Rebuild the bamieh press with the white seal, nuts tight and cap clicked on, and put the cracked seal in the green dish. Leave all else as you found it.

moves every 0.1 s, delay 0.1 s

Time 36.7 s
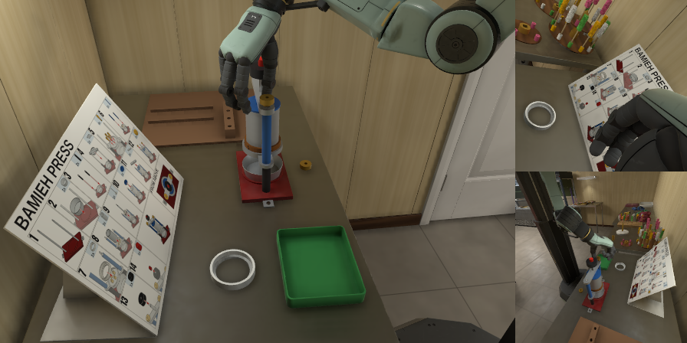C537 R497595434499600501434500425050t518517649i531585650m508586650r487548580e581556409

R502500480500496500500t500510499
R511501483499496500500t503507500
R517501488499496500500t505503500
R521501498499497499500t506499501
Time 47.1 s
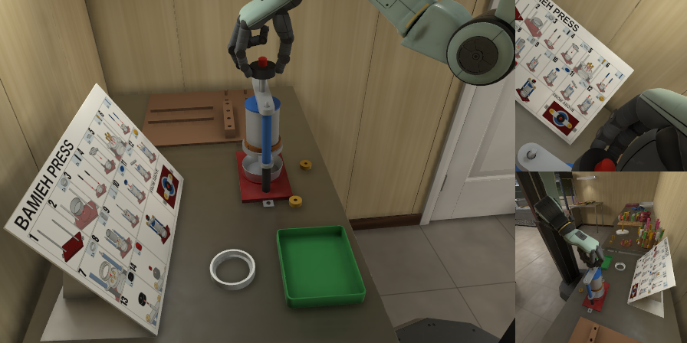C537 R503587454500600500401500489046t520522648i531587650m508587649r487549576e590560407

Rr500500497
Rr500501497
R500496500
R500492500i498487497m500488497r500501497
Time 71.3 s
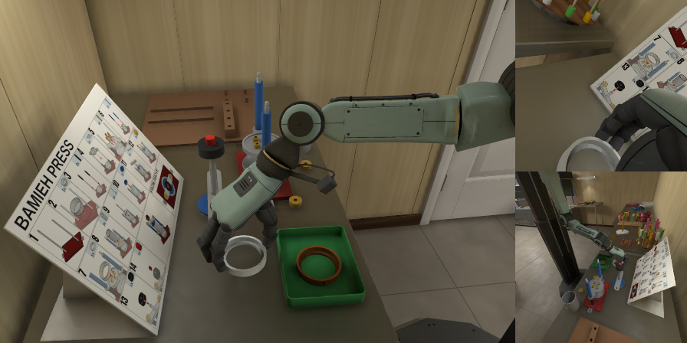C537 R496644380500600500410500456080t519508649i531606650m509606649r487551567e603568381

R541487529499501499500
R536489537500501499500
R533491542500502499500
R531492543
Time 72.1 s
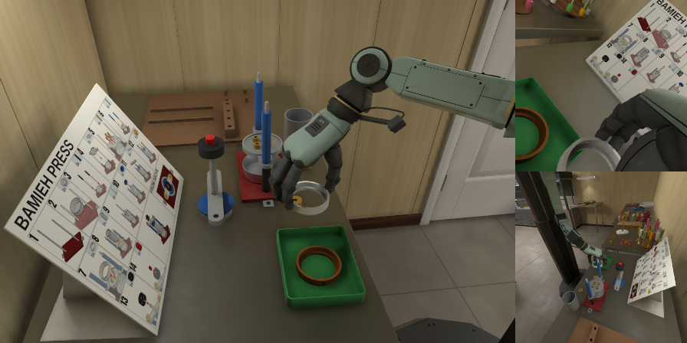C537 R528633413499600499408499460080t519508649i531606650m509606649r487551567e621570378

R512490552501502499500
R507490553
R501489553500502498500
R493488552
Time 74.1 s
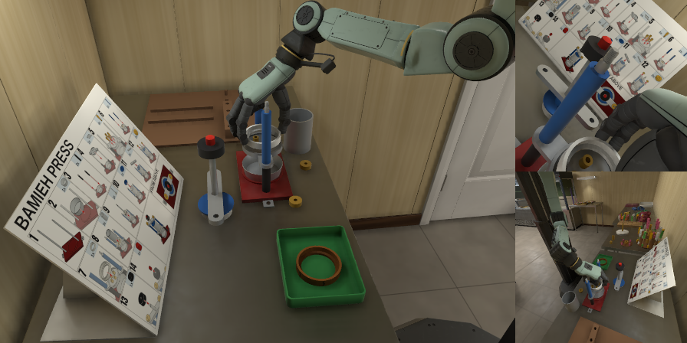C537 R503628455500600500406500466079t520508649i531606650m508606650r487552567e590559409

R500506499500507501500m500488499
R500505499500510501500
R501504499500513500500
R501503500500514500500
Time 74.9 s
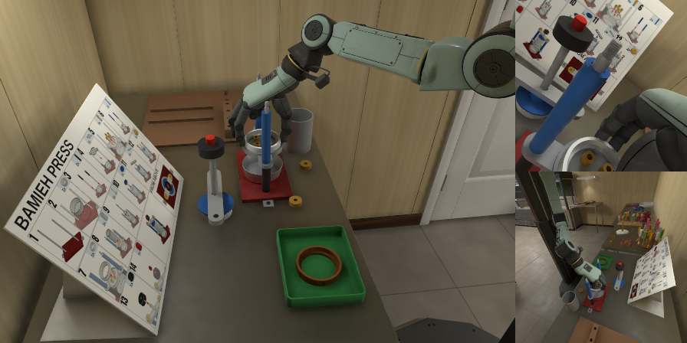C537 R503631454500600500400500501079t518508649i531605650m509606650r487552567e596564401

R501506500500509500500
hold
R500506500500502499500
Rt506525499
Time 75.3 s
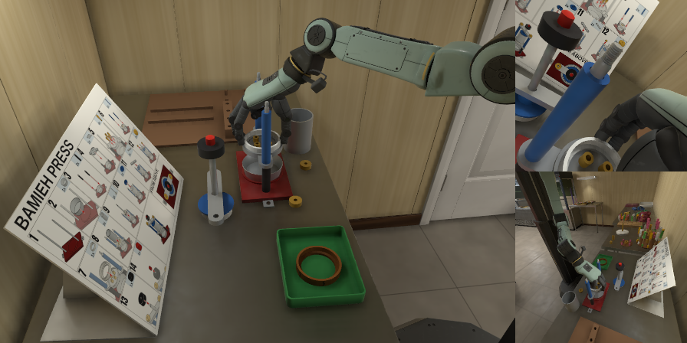C537 R503631454499600500400499509079t517508648i531605650m509606650r487552567e597564399

hold
Rt504519499i499491500m499491499
R501503500t501506500i500497500m500497500
R501501500t499500500i500501500m500501500
Rt500499500
Rt500499500i500501500m500501500
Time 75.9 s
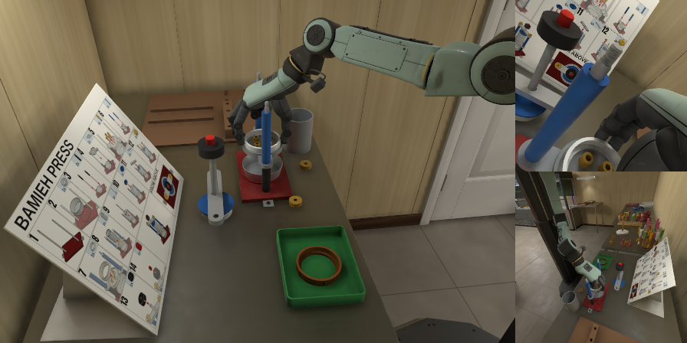C537 R503631454500600500400500509082t517506648i532606650m509607650r487552567e597564399

Rm500501500
R500500500t500497500i500503500m500503500
R500496500t501493500i499507500m500507500r500498504
R500490500t502490500i499511500m499510500r500497507
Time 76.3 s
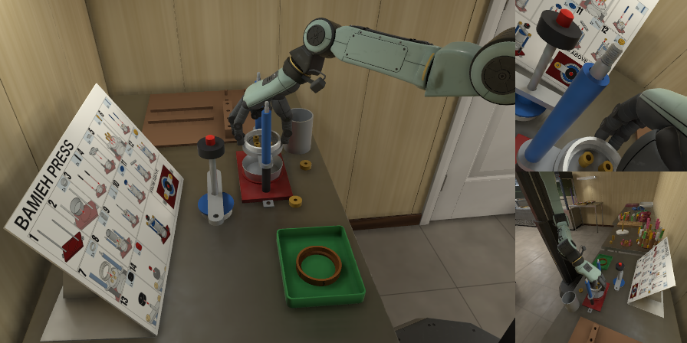C537 R503631454500600500400500510084t517505648i532608650m509609650r487552567e597564399

R500481500t502489500i499511500m499510500r500497509
R503474500t502490500m499509500r500499507
R512473501500499500500i500504500m500505500r500500505
R523477502500497500500r500500503
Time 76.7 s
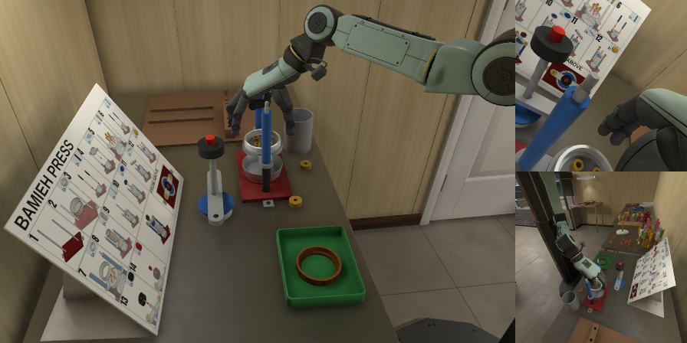C537 R504621454500600500400500509112t519491648i531621650m508621650r487549577e599565398

R535486503500496499500r500500502
R544495505500495499500
R542501511499494500500t500501500r500500501
R536504519499494500500
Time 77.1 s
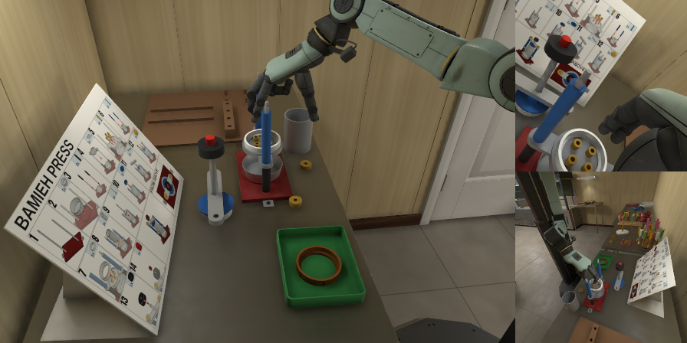C537 R520616456500600501400500503114t520490648i531622650m508622650r487549579e607567395

R524506530500495499500
R512507540500495499500
R501507546500494499500
R495508546500495499500
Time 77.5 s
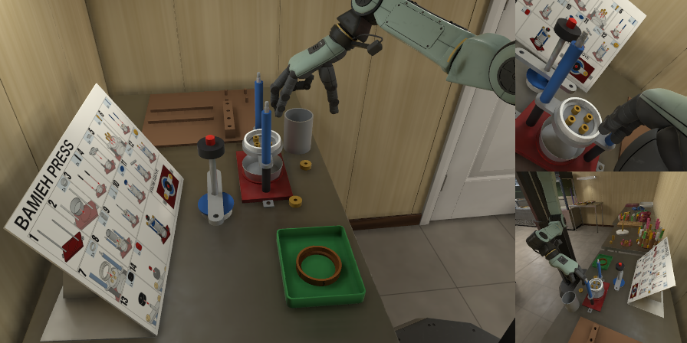C537 R529618468499600500400499495113t520491648i531622650m508622650r487549580e605565402

R494511539500497499500
R496514529500498500500
R498515516
R500514505
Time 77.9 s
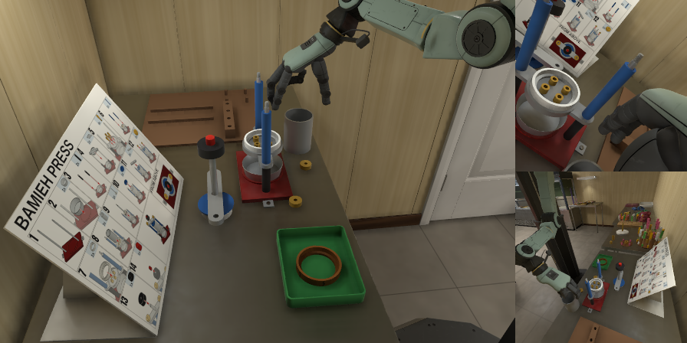C537 R527624486500600499401500489113t520491648i531622650m508622650r487549580e597557421

R501508499501500500500
R500502499
hold
hold
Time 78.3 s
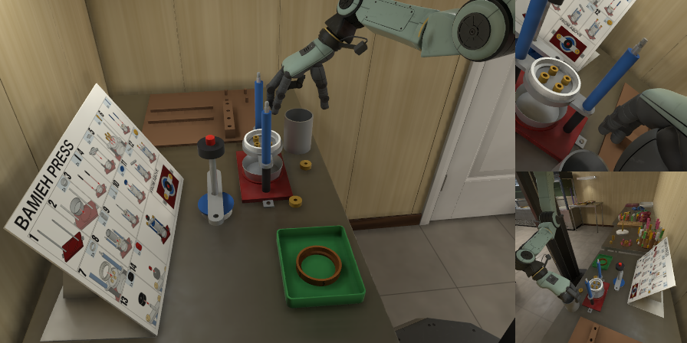C537 R527627487500600500401500489113t520491648i531622650m508622650r487549580e597557421

R500504500t500503500i500498500m500498500
R501509500t500507500i500495500m500494500
R501513500t500510500i500492500m500491500
R500515500t500511500i500490500m500489500
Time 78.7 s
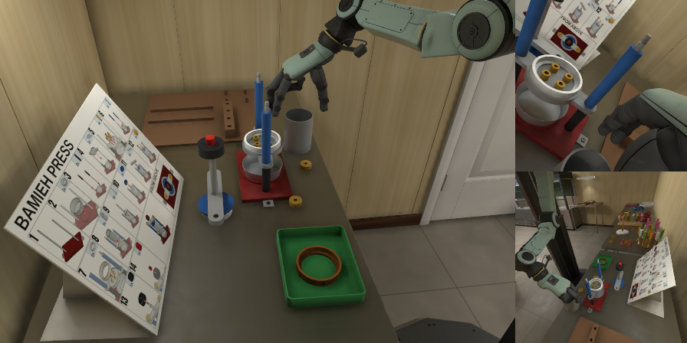C537 R527629487500600500401500489107t520494648i531620650m508620650r487549580e597557421

R500516500t500511500i500490500m500489500
R500514500t500511500i500489500m500489500
R500509500t500511500i500489500m500489500
R500504500t500506500i500489500m500489500
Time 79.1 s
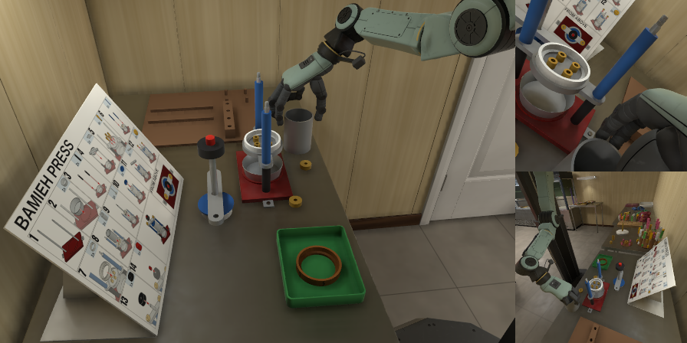C537 R527636487500600499401500489081t520507648i531607650m508607650r487549580e596556423

R500502500t500499500i500496500m500495500
Rt500507500m500498500
Rt501524498i499493499m500493498r500500497
Rt502538494i499486499m499486497r500500496
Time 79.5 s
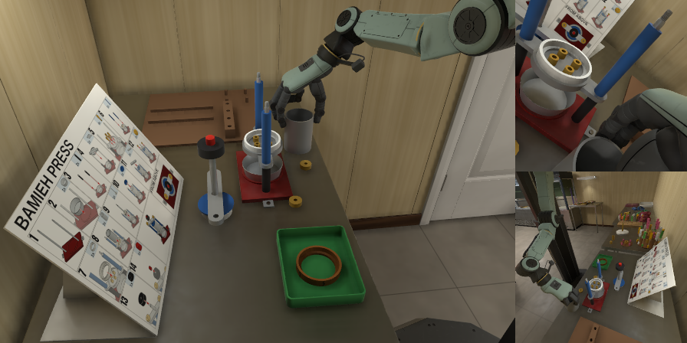C537 R527637487500600500401500489072t520509648i531600650m508600650r487549580e596555423

Rt503540492i499482498m499483496
Rt503540492i498479498m499480496r500500497
Rm500479496r500500497
R500499499r500500497
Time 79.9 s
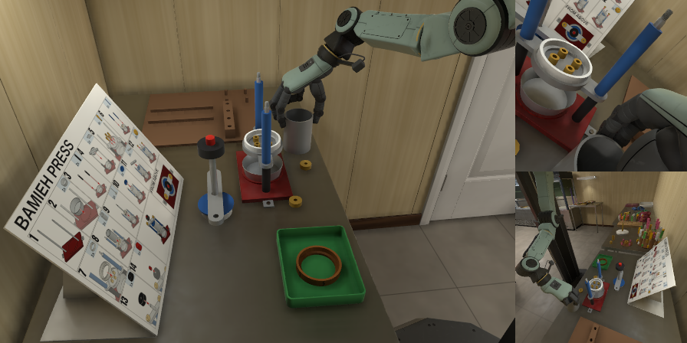C537 R527637487500600500401500489068t520514648i531601650m508601649r487549576e596555423

R500495500r500500497
R500489500m500480496r500501497
R499479497500499500500
R498471493500498500500i499480498r500501497
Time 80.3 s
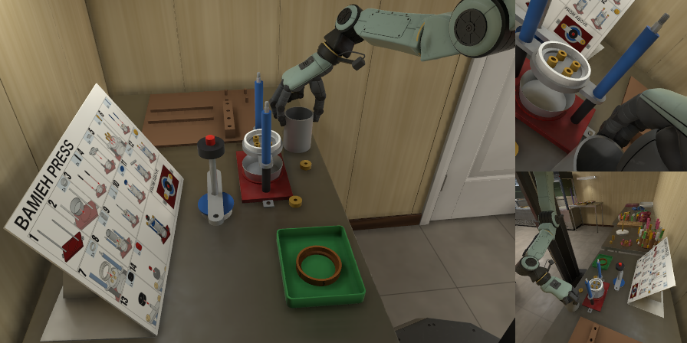C537 R527635487500600500401500489068t520513649i530600650m508600650r487549572e597556422

R497463486500497500500
R495459478500495500500
R494457474500494500500t502539492m500481496r500501498
R494459471499493500500
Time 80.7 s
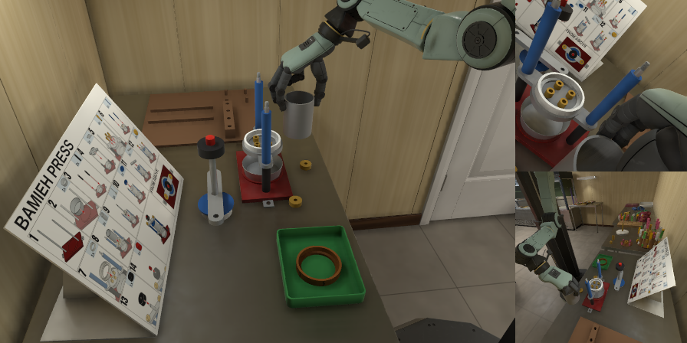C537 R526620481500600501401500484068t520513649i531600650m508600650r487550569e598559416

R493468467499493500500
R492478464499493500500
R488490462499494500500
R482499465499495500500
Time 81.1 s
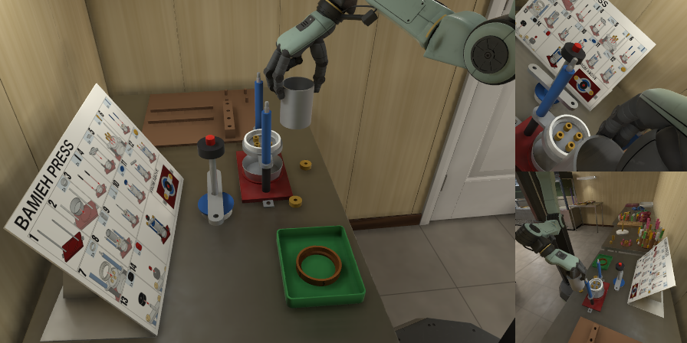C537 R523606466500600501403500474068t520513649i531600650m508600650r487551567e599562409

R473502475499495500500
R466500488500496500500t502538492i498481498r500501500
R467500496500497500500
R474501498499498500500
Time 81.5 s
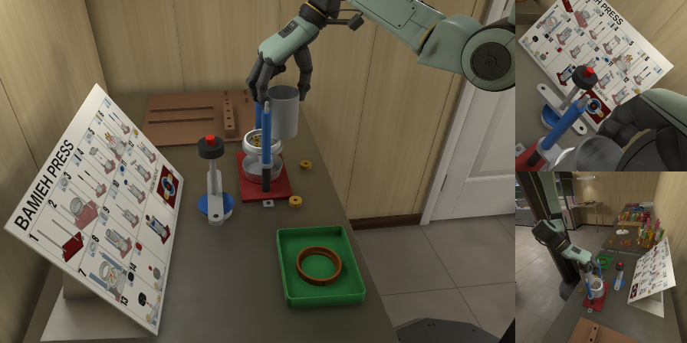C537 R512605455500600501406500467068t520513649i531600650m508600650r487551567e595562407

R484505498
R491507499
R497505499
R499501500
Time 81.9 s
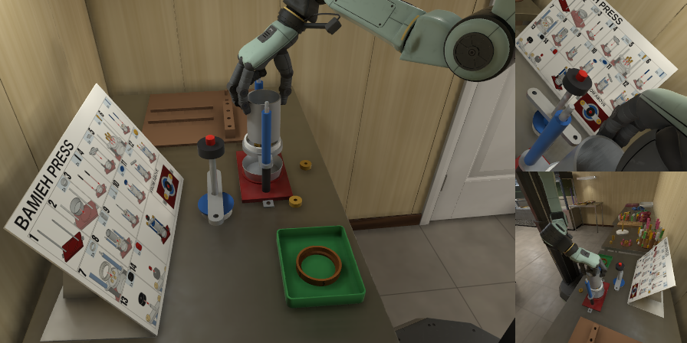C537 R503608454501600500406501465068t520513649i531600650m508600650r487552567e590559409

hold
hold
hold
R501500500
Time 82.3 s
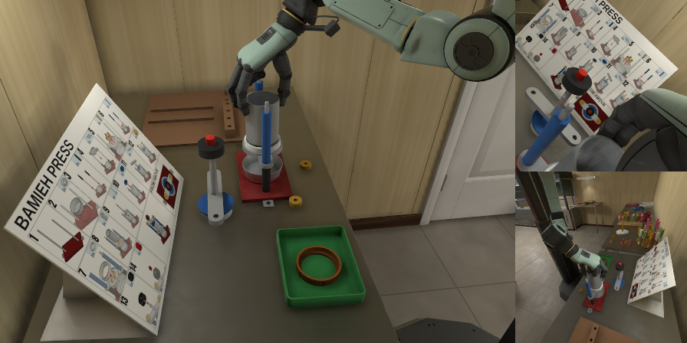C537 R503608455500600500406500466068t520513649i531600650m508600650r487552567e590559409

R501502500500503500500
R500504500500507500500
R500505500500511500500
R500505500500514500500
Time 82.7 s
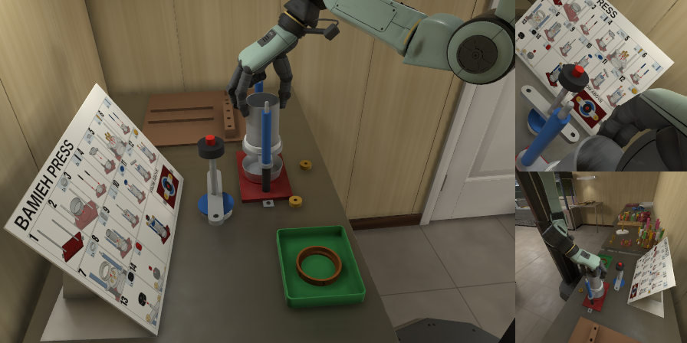C537 R503610455500600500404500473068t520513649i531600650m508600650r487552567e591560408

R500504500501514500500
R501506499501514500500t503537493m500481496
R501507500500515500500
R501508500500514500500
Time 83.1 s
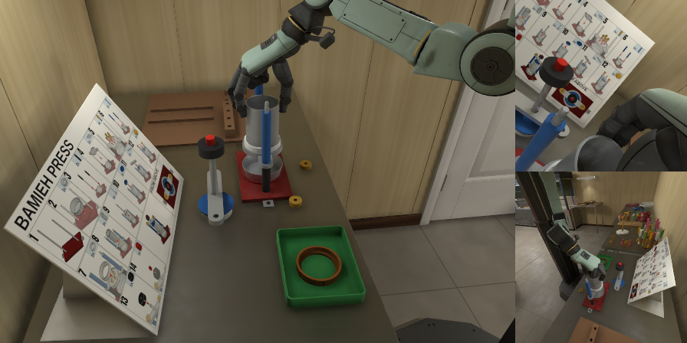C537 R503611454500600500400500497068t518513649i531600650m509600650r487552567e595563402

R500508500500512500500
R500509500500510500500t504536493i498482498m499482496
hold
Rt506536493
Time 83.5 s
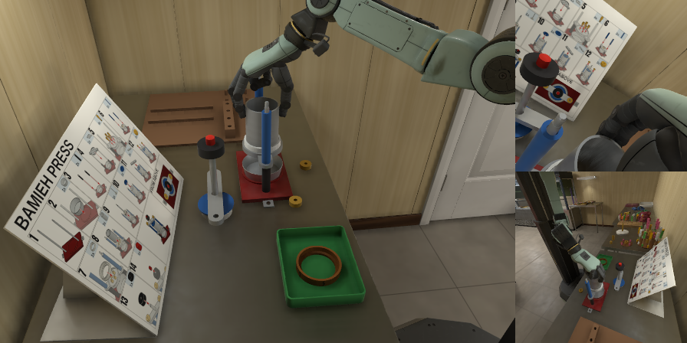C537 R503613454499600500401499510068t517513648i531600650m509600649r487552567e597564399

hold
hold
R501504501t503519499i499491500m499491499
R501502500500501499500t499500500i500499500m500500501
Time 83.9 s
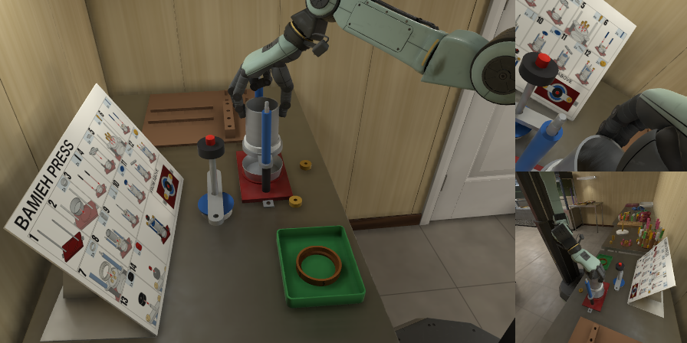C537 R503612454499600500401499510068t518513649i531600650m508600649r487552567e597564399

R501501500i500501500m500501500
Rt499500500
Rt499500500i500501500m500501500
Rt499499500i500501500m500501500
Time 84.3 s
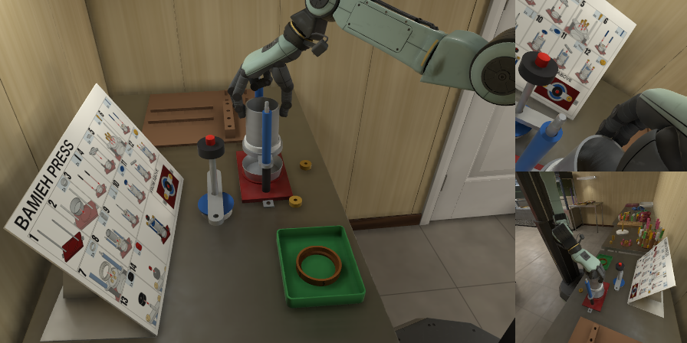C537 R503613454500600500401500511072t518511649i532602650m508602650r487552567e597564399

R500496500t500496500i500505500m500505500r500500501
R500490500t501492500i499509500m500509500r500498505
R500481501t502491500i499510500m500511500r500497508
R500476501t502494500i499505500m500506500r500497508
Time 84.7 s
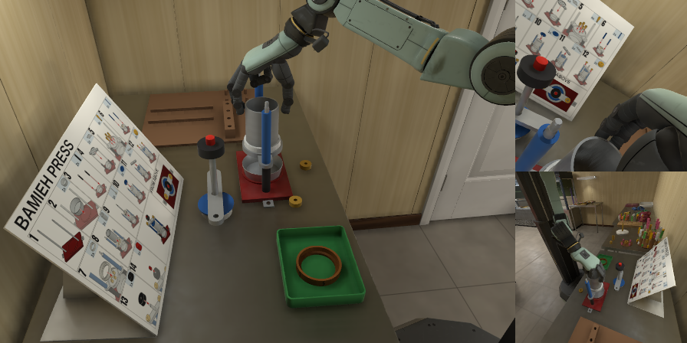C537 R503610454500600500401500511084t518505649i531609650m509609650r487550570e597564399

R499476495m500501500r500499507
R497480487500499500500t501500500i500498500m500498500
R495487475500497500500m500497500r500500503
R492493463500496500500
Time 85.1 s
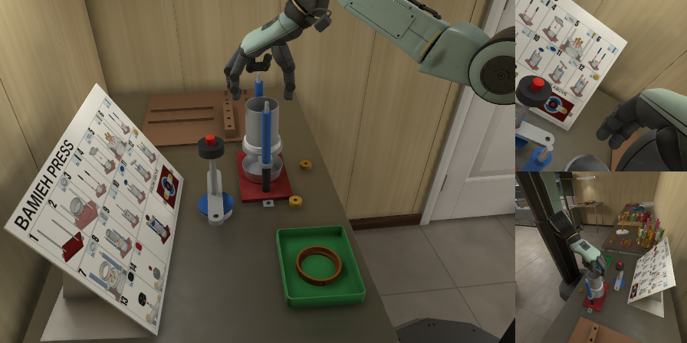C537 R502600451500600500401500510091t519502649i531611650m509612650r487549578e596564399

R491498456500494500500
R489500454500492500500
R484501457499492500500
R477500463499493500500
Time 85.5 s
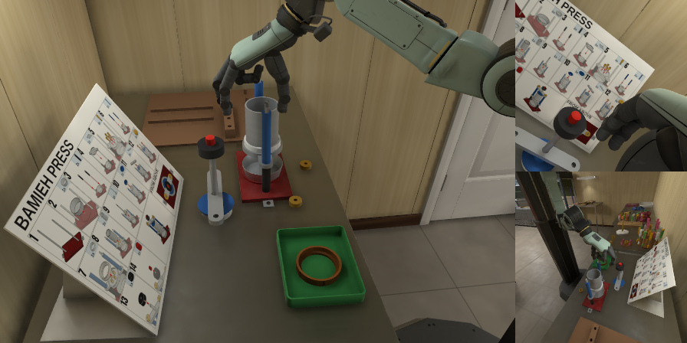C537 R498599431500600501400500500090t520502649i531610650m509610650r487548579e598566393

R468499475499493500500
R463500487499494500500
R464501495499496500500
R470503498500498501500
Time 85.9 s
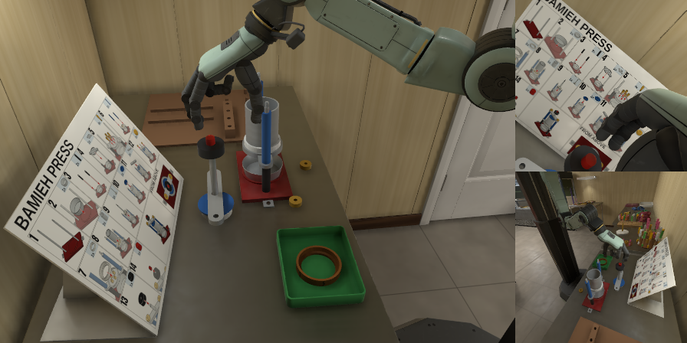C537 R483599422501600500400501491090t520502649i531610650m509610650r487548579e590563393

R483507499500499501500
R494510500
R499507500
hold
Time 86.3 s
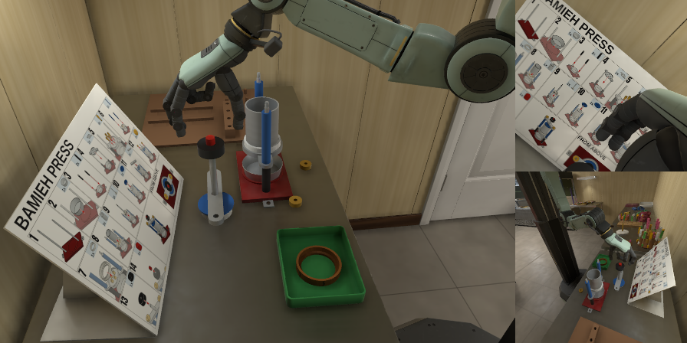C537 R477602421501600500401501489090t520502649i531610650m509610650r487548579e583561395

hold
R500504501t500502500i500498500m500498500
R500510501t500506500i500495500m500495500
R500515501t500509500i500491500m500492500
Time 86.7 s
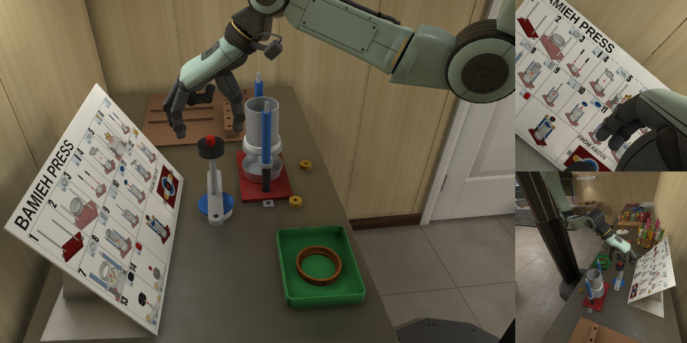C537 R477604421500600500401500489088t520503649i531609650m509609650r487548579e583561395

R500518500t500511500i500490500m500490500
R500519500t500511500i500489500m500489500
R500517500t500511500i500489500m500488500
R500511500t500510500i500489500m500488500
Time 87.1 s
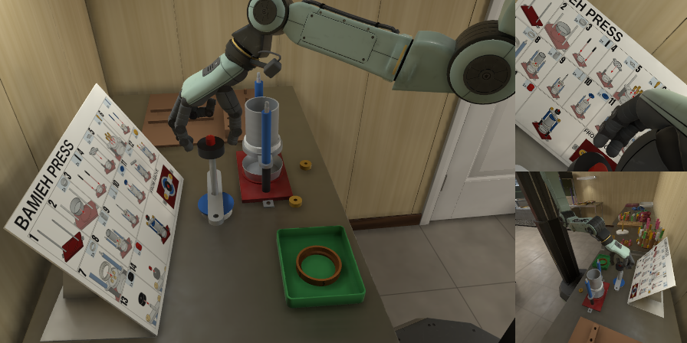C537 R477612422500600500401500489060t520517649i531595650m508595650r487548579e584561394

R500505500t500509500i500494500m500495500
R500502500t500502500i500495500m500495500
Rt500501500i500498500m500498500
Rt501511498i499494499m499493498r500500497
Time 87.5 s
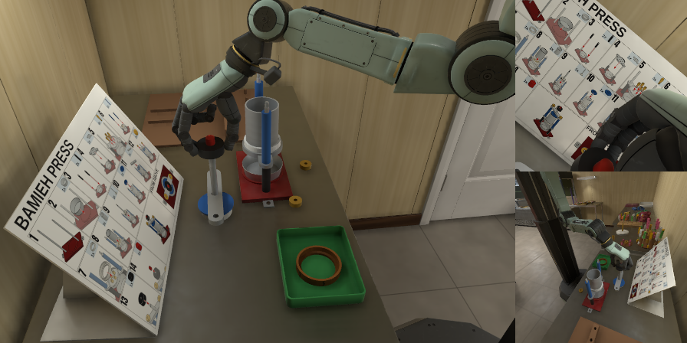C537 R477614422500600500401500489049t520521649i531589650m508589650r487548579e584561394

Rt501522496i499490498m499490497r500500496
Rt502524495i499489498m499489497
Rt502526494i499486497m500487496r500500497
Rr500500497
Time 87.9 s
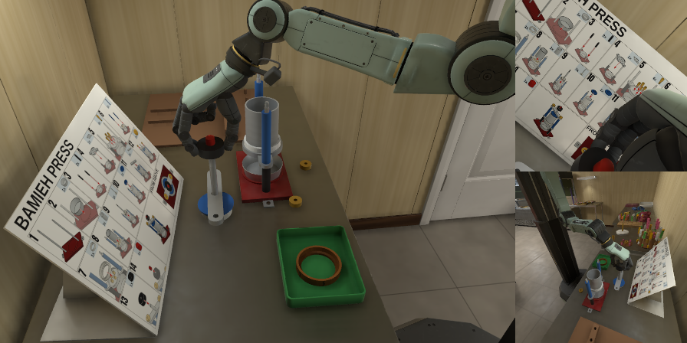C537 R477614422500600500401500489046t520523648i531588650m508587649r487548576e584561394

R500499500r500500497
R500495499r500501497
R500490500r500501497
R500482502
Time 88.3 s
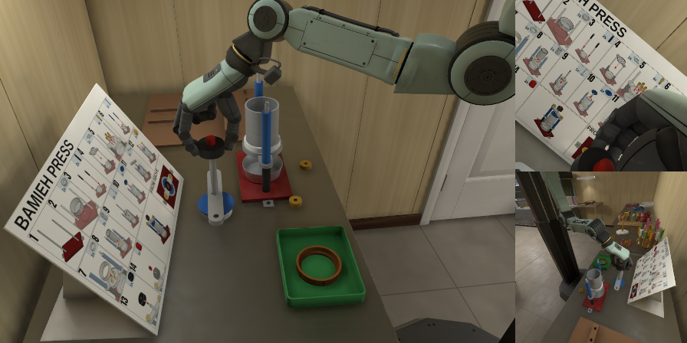C537 R477613421500600500401500489045t520523648i531588650m508587649r487549572e584561394

R500474505r500501497
R500466511
R499462517
R498460521t501525495m500487497r500501498
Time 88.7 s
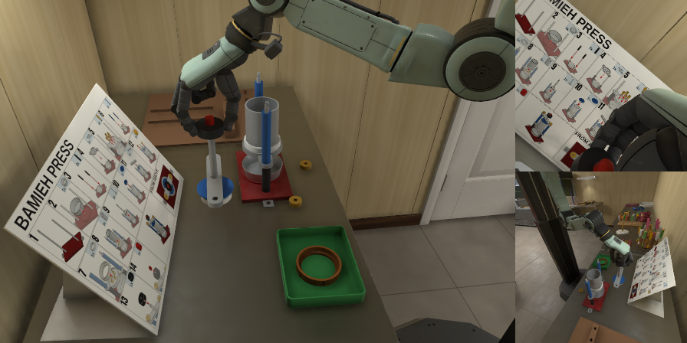C537 R477602425500600500401500489045t520523648i531588650m508587649r487550569e583561396

R499459524
R499458525500500500500
R499457525
R500457525
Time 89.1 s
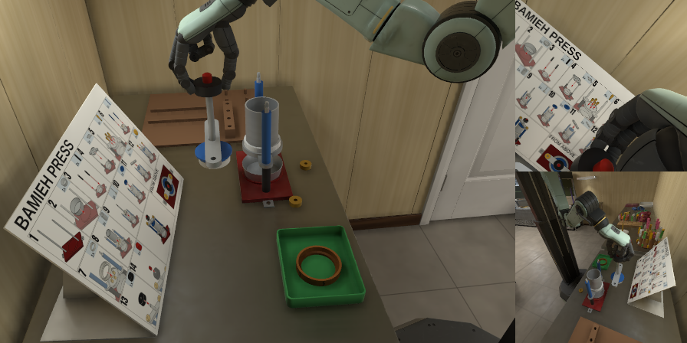C537 R476584435500600500401500489045t520523649i531588650m509587650r487551567e577556402

R501458525t501523495i498488498m499488496r500501500
R505460525m499489496
R510462523t501522495
R517469520i499488498
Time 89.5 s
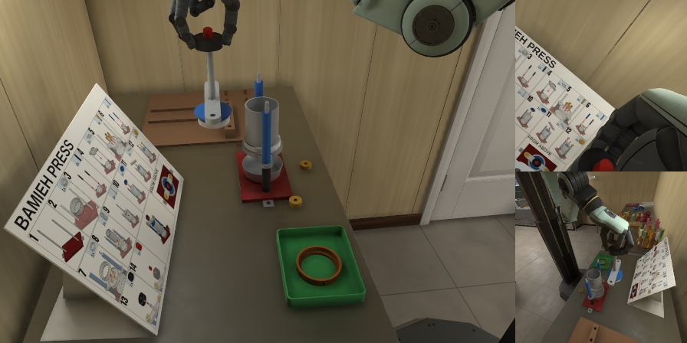C537 R477567447500600500401500489045t520523649i530588650m508587650r487552567e571550411

R522477516m500490497
R529486510
R533493506
R532498503t500521496i499489498
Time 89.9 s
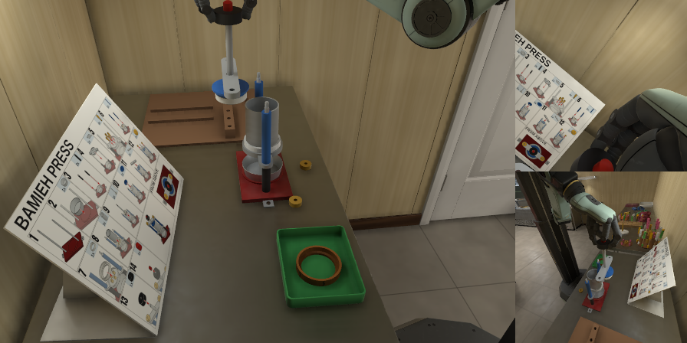C537 R488558453499600500401499489046t520523649i531588650m508587650r487552567e572549416

R528500502t500520496
R524501502
R519501502
R513503502t500519496i499490498m500491497
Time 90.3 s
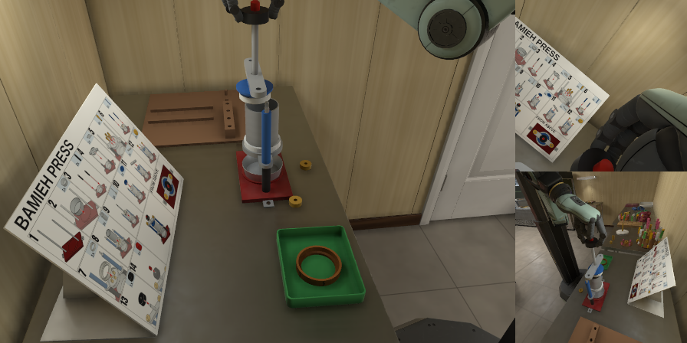C537 R500559454499600500401499489046t520523649i531588650m508587650r487552567e580553415

R508506500
hold
hold
R500498500
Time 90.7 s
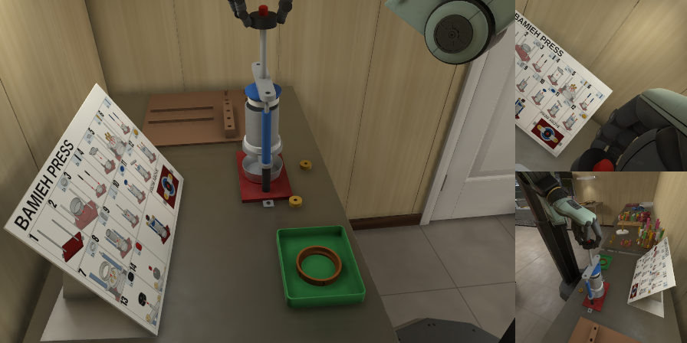C537 R503561454500600500401500489046t519522649i531588650m508587650r487552567e583555415

Rt501521496i499489498m500490497
hold
hold
hold
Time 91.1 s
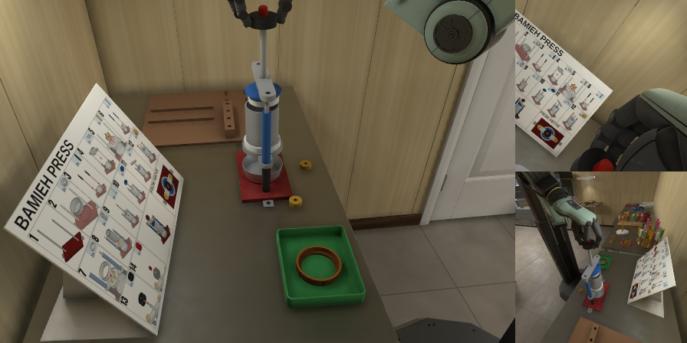C537 R503561455500600500401500489046t519523649i531587650m508587650r487552567e583555415

hold
hold
hold
Rt502520496
